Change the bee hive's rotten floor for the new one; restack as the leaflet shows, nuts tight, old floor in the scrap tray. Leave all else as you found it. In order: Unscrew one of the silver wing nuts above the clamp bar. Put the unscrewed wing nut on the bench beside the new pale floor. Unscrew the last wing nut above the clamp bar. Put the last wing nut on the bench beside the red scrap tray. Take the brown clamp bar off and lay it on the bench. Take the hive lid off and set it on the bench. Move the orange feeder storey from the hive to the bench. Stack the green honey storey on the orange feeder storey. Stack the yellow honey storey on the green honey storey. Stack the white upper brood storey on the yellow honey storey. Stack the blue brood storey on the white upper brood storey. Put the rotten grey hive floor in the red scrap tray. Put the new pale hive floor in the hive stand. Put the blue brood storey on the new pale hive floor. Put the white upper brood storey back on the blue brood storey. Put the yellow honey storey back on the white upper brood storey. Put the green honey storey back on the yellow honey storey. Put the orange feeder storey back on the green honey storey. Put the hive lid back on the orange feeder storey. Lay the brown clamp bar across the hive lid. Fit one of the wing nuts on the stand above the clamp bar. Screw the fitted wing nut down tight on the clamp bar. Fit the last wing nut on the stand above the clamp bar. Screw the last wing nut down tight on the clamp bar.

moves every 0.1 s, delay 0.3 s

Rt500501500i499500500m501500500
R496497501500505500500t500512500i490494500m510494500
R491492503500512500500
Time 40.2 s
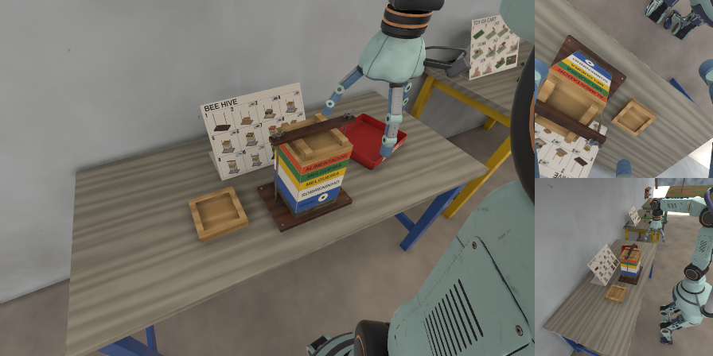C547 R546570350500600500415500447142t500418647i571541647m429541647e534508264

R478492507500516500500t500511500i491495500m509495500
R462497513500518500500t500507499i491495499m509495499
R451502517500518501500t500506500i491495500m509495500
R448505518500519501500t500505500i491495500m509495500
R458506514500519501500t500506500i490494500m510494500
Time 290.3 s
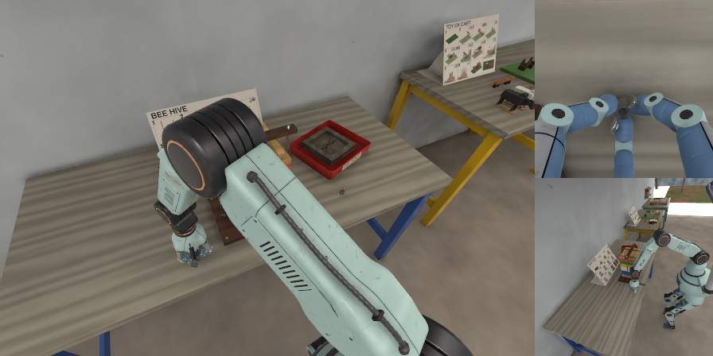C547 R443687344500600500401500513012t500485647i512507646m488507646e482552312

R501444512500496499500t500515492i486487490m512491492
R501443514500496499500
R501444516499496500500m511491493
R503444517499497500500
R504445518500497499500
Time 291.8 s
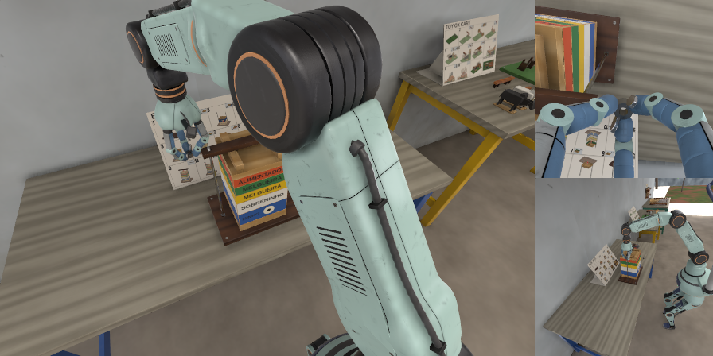C547 R453603373500600500400500497012t500485647i512507646m489506645e506528305

R508502508
hold
Rm509492495
R500500500
R500502500
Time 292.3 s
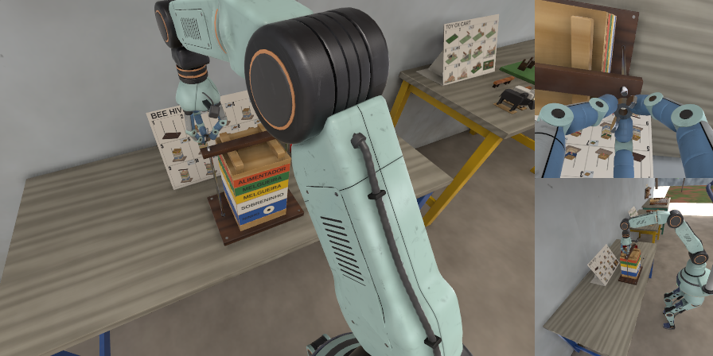C547 R460602380500600500400500496012t500485647i512507646m489506646e508529308

R499508500
R498512499
R499511500
R500509500
R500508500
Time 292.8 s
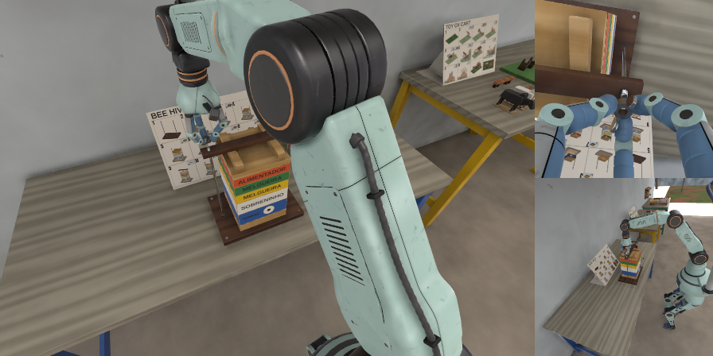C547 R460605380500600500400500496012t500485647i512507646m488506646e508529309

R500506500
R500504500
R500503500500507500500
R500502500500524500500t501516492i488486490m508492495
R500501500500539500500
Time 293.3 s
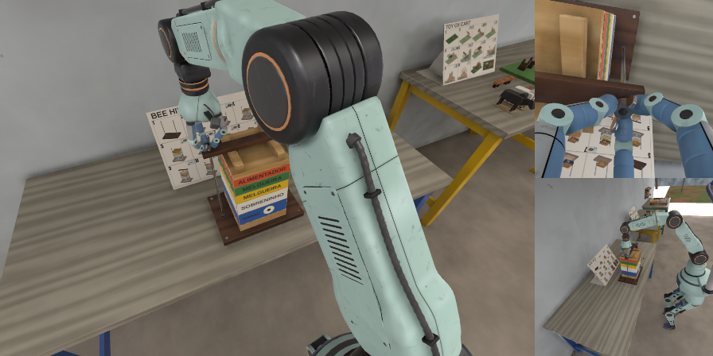C547 R460609380500600500400500496012t500485647i512507646m488506646e507530309

R501500499500546500500
R501500499500546500500t501515492i487488491m507489494
R501500500500546500500
R501500500500547500500t501515492i487489492m507487494
R501500499500547500500
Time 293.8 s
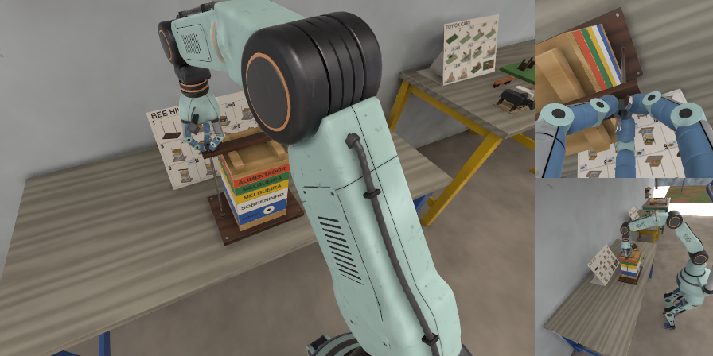C547 R460609380500600500420500560012t500486646i512505645m489509646e507530309

R501500499500546501500
R501500499500546501500t501515493i487490492m507486494
R501500499500547500500
R501500499500546500500
R501500499500539500500t501515492m506485494
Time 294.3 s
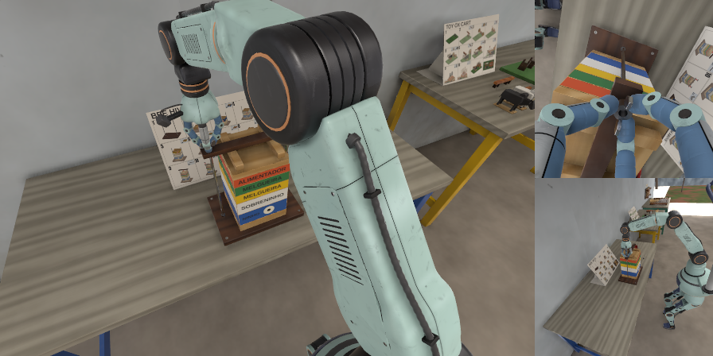C547 R460609380500600500494500600012t500486646i512505646m489509646e507530309

R501500499500521500500
R500500499500506500500
hold
hold
Rt501509495i492494495m506493496
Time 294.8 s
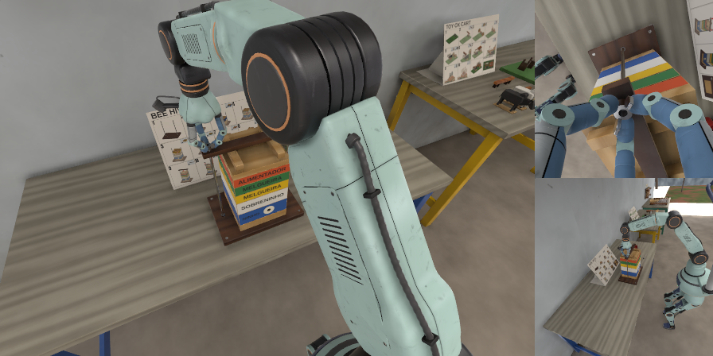C547 R460609380500600500546499589012t500486647i512506646m488508646e507530309

Rt500502499i499499499m501498499
Rt500498500i502501500m498501500
Rt500496500i503501500m496501500
Rt500492500i506503500m492503500
Rt500480500i518510500m480509500
Rt500483500i518511500m478509499
Rt500489500i512508500m484506499
Ri504503500m496502500
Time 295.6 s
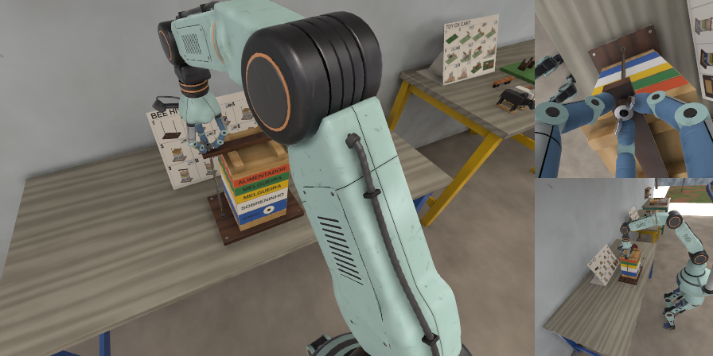C547 R460609380501600500546500589029t500476647i519510646m481513647e507530309

Rm502499501
R502499502
R505497506
R503496511499499501500
R495497516499497501500
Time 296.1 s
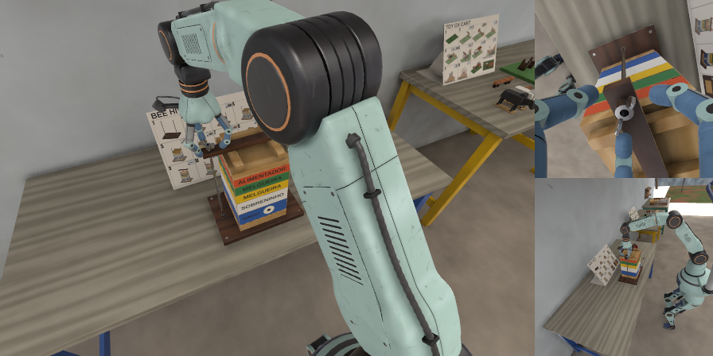C547 R460609380500600500546499589055t500465647i530517646m469518647e507530309

R492500520500494500500
R497501522500493500500
R506501519500493500500
R517500513501493500500
R523501504501492500500t500504499
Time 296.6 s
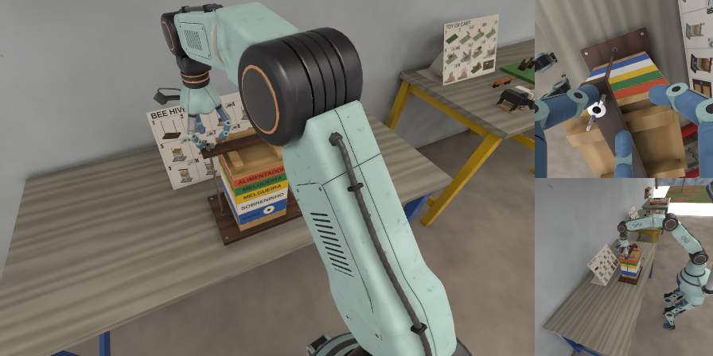C547 R459608389500600499539501592055t500463647i530517646m469517647e505537316

R524501488500491499500t500504499
R514499476500490500500
R495500473500491500500
R478501481500491499500
R470501497500491499500t500497501
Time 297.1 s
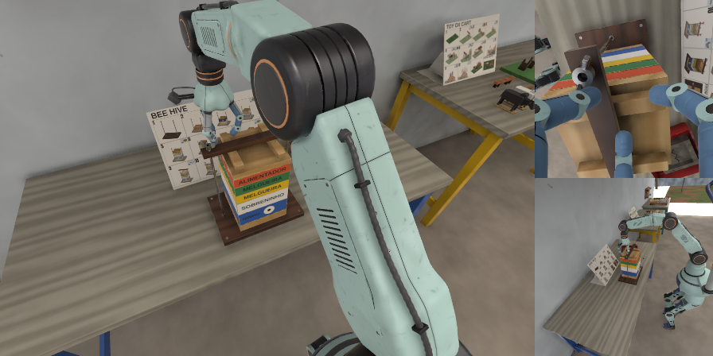C547 R467608388499600500525500597052t500469646i530517646m469517647e509532313

R473500512500492500500t500496501
R485500524500492500500
R500501527500491500500
R515501520500492501500
R523501507500492501500t500504499
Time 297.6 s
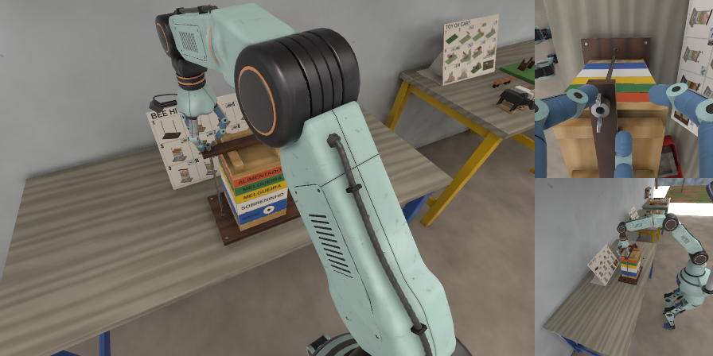C547 R456608388500600500509500600056t500462647i530517646m469517647e503538316

R527501490500491499500t500504499
R517500478501491500500
R498500472501491500500
R481500477500491500500t500497501
R471500492500491499500
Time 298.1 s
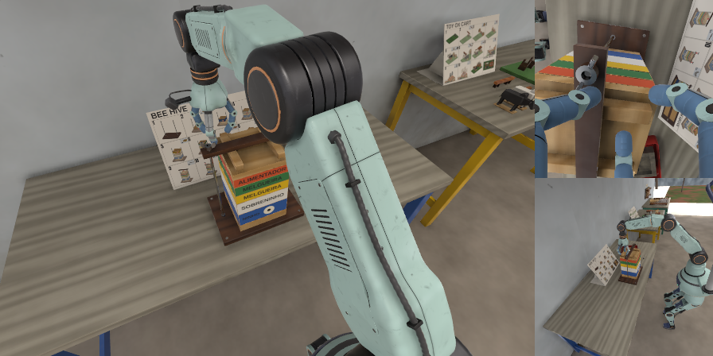C547 R464609389499600500494500600052t500468646i530517646m469517647e508534314

R472500508499492500500t500496501
R482501521499492500500
R496501526500492500500
R513501521501492500500t500503500
R523501510501491501500
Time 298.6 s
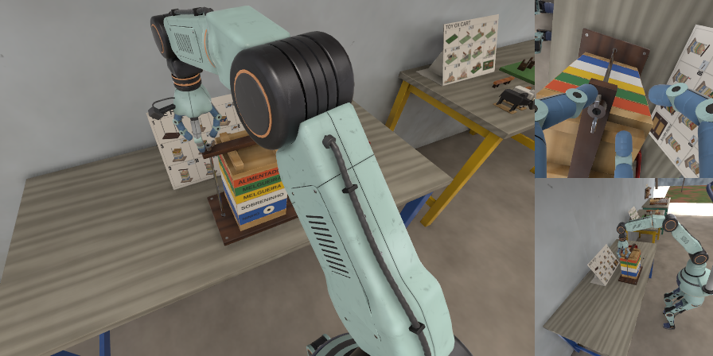C547 R453608388500600499477501597056t500462647i530517646m469517647e502539316

R529501494500491500500t500503500
R519500480500491500500
R501500472500491500500t500498500
R485500475500491499500t500497500
R473500488500492499500t500497500
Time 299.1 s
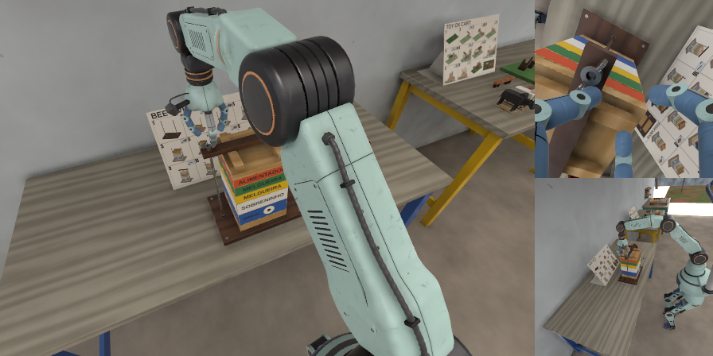C547 R461609389499600499462500593052t500468646i530517646m469517647e506535315

R472500504500492500500t500497500
R480501518500492500500
R493501524500492500500
R510501522500492501500t500503500
R522500512500491501500t500505500
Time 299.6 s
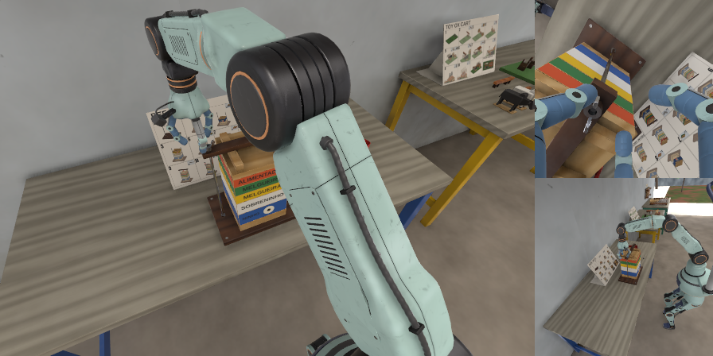C547 R451609386500600500448501585056t500462647i530517646m469517647e501539316

R528500497500491500500
R521500483501491500500
R505500472501491500500
R489500472500491500500t500496500
R476500484499492500500t500496500
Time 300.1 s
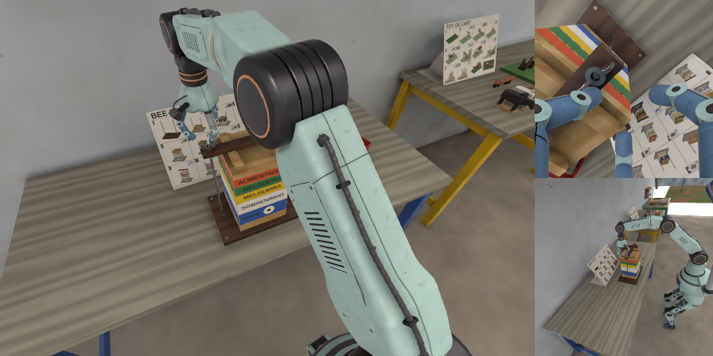C547 R459609388500600500435500576051t500469646i530517646m469517647e505536315

R471500499500492500500
R478501515500492500500
R491501523500492500500
R507501524500492500500t500503500
R521501516501491500500t500504500
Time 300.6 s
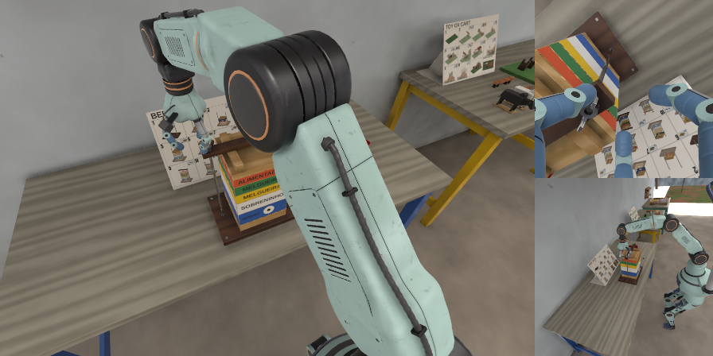C547 R449609383500600500423500564056t500462647i530517646m469517647e501537314

R528501500500491500500
R523500485500492500500
R509500474500492500500
R501500474500494500500t500497500
R506502486t500497500
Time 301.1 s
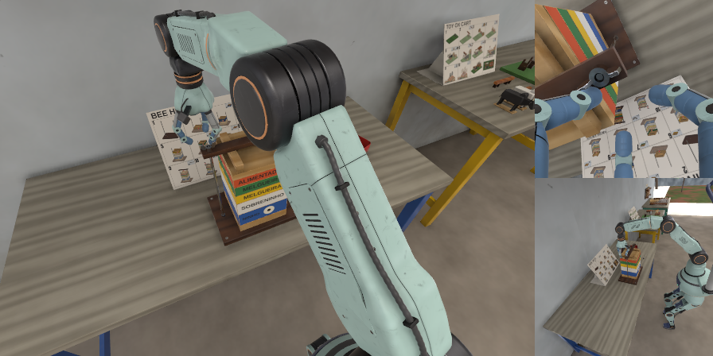C547 R457609386500600500414500552052t500468646i530517646m469517647e504536314

R512503496t500498500
R509502500
R503500501500500500500
Rt500501500
hold
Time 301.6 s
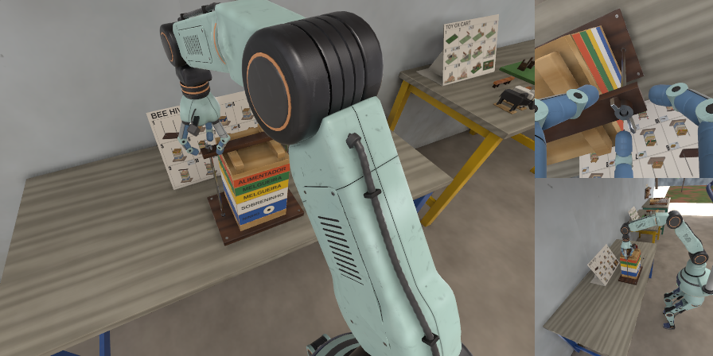C547 R460610380500600500412500547054t500465647i530517646m469517647e508530309

Rt500505500i496498500m505497500
R499501500t500505500
Rt500505500i496498500m505497500
R498501501t500505500i496498500m505497500
Rt500505500i496498500m505497500
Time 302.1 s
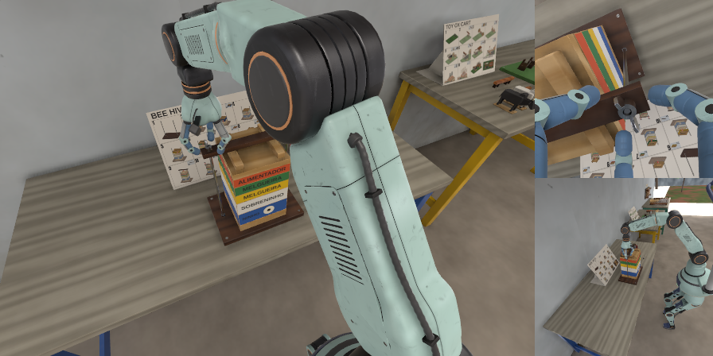C547 R460610380500600500412500547047t500469647i528516646m472516647e508530309

Rt500505500i496498500m505497500
Rt500505500i496498500m505497500
Rt500505500i496497500m505497500
Rt500505500i496497500m505497500
Rt500505500i496497500m505497500
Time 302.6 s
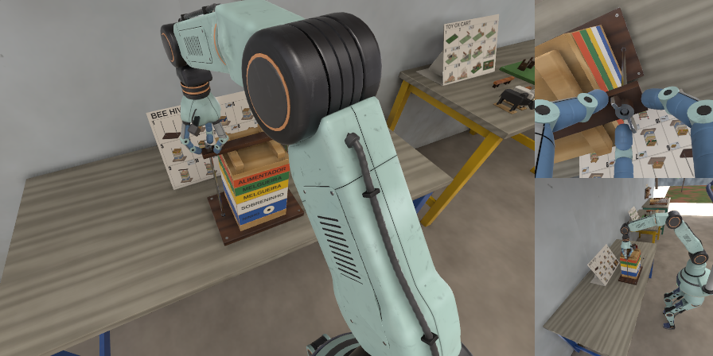C547 R460611380500600500412500547033t500476646i523513646m479512647e507530309

Rt500505500i496498500m505497500
Rt500505500i496498500m505497500
Rt500505500i496498500m501499499
Rt500505500i496498500
Rt500505500i496498500
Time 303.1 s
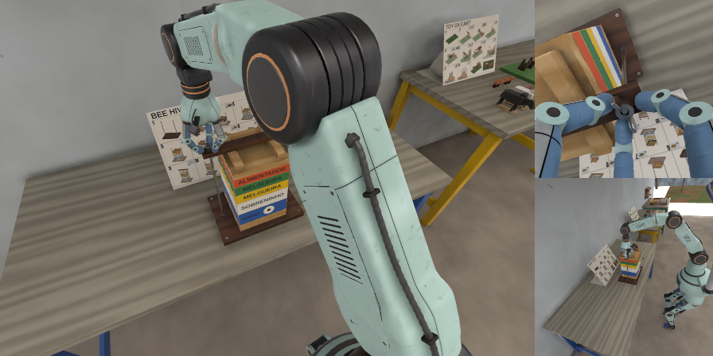C547 R460611380500600500412500547020t500483647i517510647m485509648e507530309

Rt500502499i498499499m503498499
R499501500500507500500t500508496i490494495m511494495
R499501500500525500500t500514492i483489489m518490490
R500500500500540500500t500518490i479487486m521488487
R500500499500546500500t500516491i481489488m518490489
R500500499500546500500i481489488
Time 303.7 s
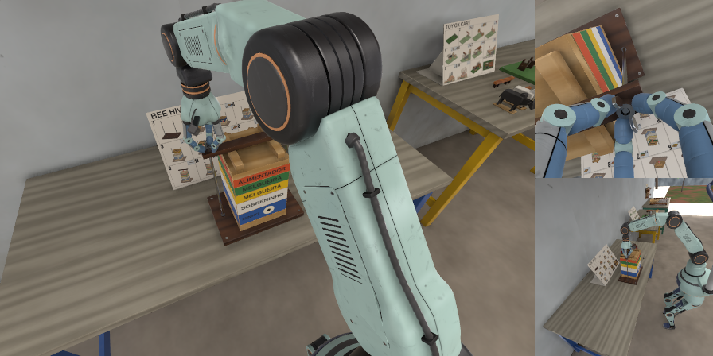C547 R460611380500600500416500555014t500486647i514508647m488507646e507530309

R499500499500546501500t500516491i480488487m518489488
R499500499500543501500t500512494i484490491m514491492
R499500499500535500500i484490490m514491491
R499500499500528500500t500514492i482489488m516490489
R499500499500526500500t500516491i479488486m518488488
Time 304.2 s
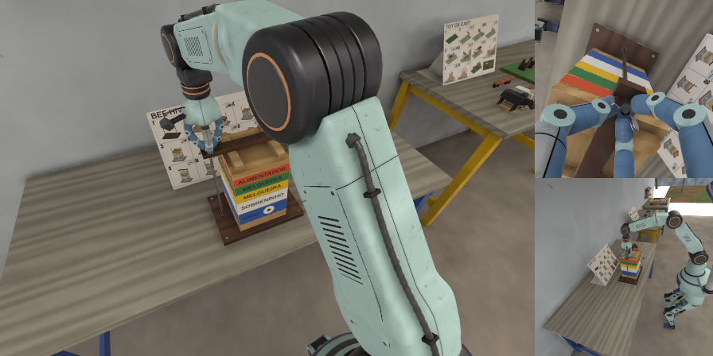C547 R460611380500600500486500599012t500487646i513508646m489507645e507530309

R498500500500526500500m517488488
R498500500500526500500i478489487m516488489
R498500500500525500500
R497500500500525500500
R497500501500523500500m515491490
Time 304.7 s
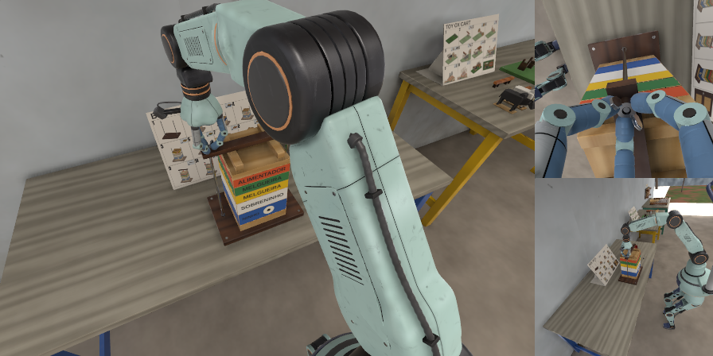C547 R460611380500600500538500592011t500487646i515507646m490506645e507530309

R497500501500517500500
R497500502500511500500t501515492i475492486m514492491
R499501501500497500500
hold
hold
